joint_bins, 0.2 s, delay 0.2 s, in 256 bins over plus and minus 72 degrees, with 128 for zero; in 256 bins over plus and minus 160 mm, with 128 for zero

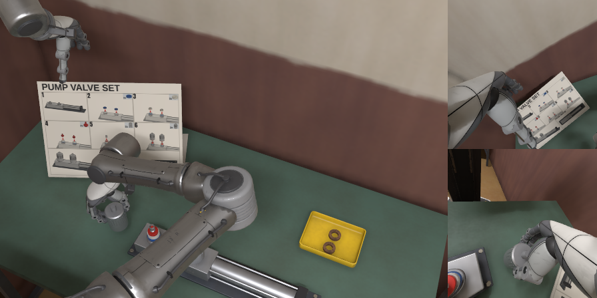R joints 76 54 -82 116 98 -59 -39, 540 -117 85, 9 -23 -97, -35 90 -24, 47, tips 14 21 134, 26 84 135, 6 84 135, -11 46 61. L joints 113 33 -68 62 -102 89 -127, 695 -44 480, 0 0 -100, -100 0 0, 104, tips 9 10 133, 25 -112 135, 6 -113 135, -11 -113 131. Torso joints 727. Camera -149 -529 1227, 64 10 -76, 15 -99 -1

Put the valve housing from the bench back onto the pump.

132 138 132 134 137 124 123 78 128 128 128 128 128 128 128 128 128 128 128 128 128 128 128 128 128 128 128 255 128 128 128 128 128 128 128 128 128 128 128 128 127
